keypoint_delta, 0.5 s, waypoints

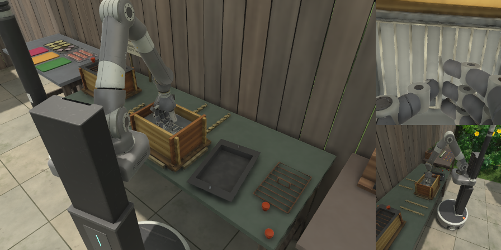R -146 865 1191, 0 100 0, -75 0 66, 0, tips 0 -10 175, 30 15 178, 0 13 176, -30 15 178. Base. Camera 1016, -2 59 80, 100 4 0

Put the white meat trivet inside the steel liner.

R502521498500500502500500502t500512495i500499500m500484493r500499500 B500500500
